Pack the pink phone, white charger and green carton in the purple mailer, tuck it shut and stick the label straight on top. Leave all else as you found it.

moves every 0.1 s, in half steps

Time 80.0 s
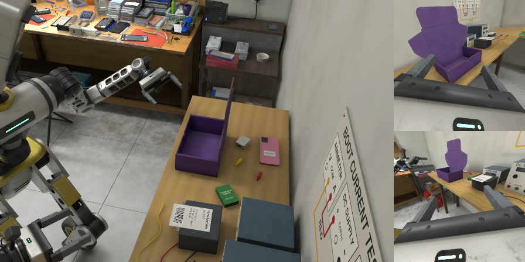C540 R436686374576507565565482426110e341724363 L484682514559508420423536447110e391712541

hold
B500500503
B500500509
B500500518
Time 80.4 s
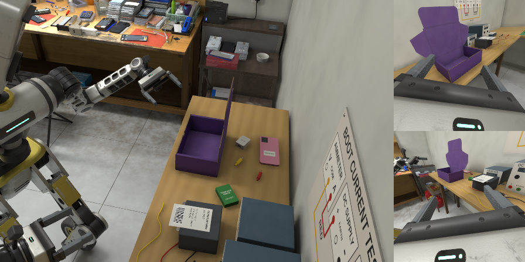C540 R437686375575507566566482427110e342724363 L483682516561508421424536445110e390712541

B500500528
R501500502 L499500503 B500500537
B500500545
B500500553
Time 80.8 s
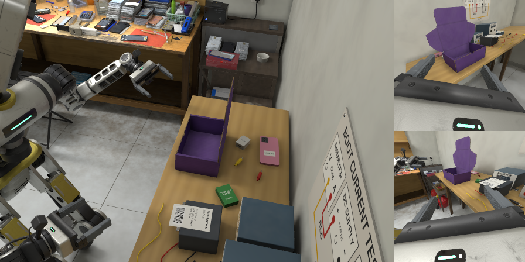C540 R446686386566507575575482436110e351725362 L474682532570507429432536436110e379712544

B500500560
B500500565
L498500501 B500500570
B500500574
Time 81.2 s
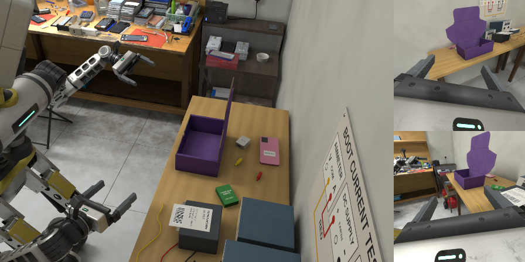C540 R457686406549507587586482453110e369725362 L454682554583507445446536424110e360711547

R501500502 B500500577
B500500578
B500500579
B500500579
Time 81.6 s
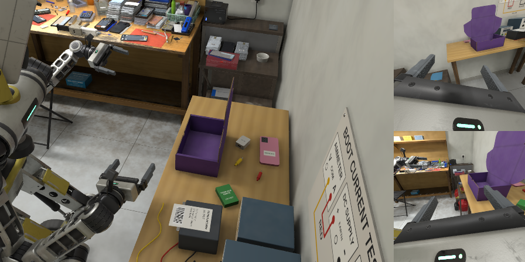C540 R465686431527507596595482475110e390725368 L426682575594507467466536413110e336711545

B500500577
B500500574
B500500571
B500500566
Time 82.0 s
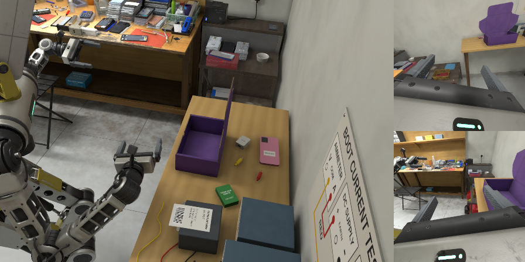C540 R466686456504507600598482497110e407725378 L396682587599507489487536408110e315711537

B500500560
B500500554
R501500497 L502500499 B500500546
B500500538
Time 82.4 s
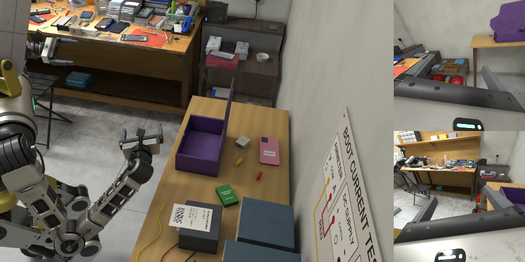C540 R463686473489507599598482512110e419724387 L374682591600507505502536407110e301712529

B500500529
L503500501 B500500521
B500500511
R501500497
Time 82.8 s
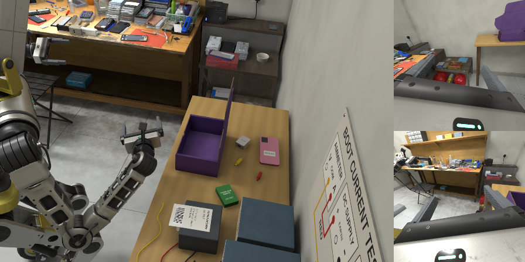C540 R462686479483507598597482518110e423724391 L366682592599508510507536407110e295712525

hold
hold
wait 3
L506498501502500499500
L513494501503500498500
